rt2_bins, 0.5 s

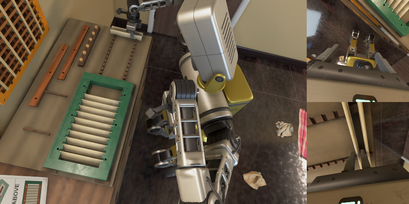R 234 -540 55, -2 -6 -100, -38 -92 6, 18. L 217 103 285, 0 0 -100, 0 -100 0, 110. Base. Camera 403 340 950, -20 -42 -89, -97 20 12

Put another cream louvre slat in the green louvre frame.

0 128 128 128 126 128 128 255 128 128 128 128 128 128 0 128 128 128
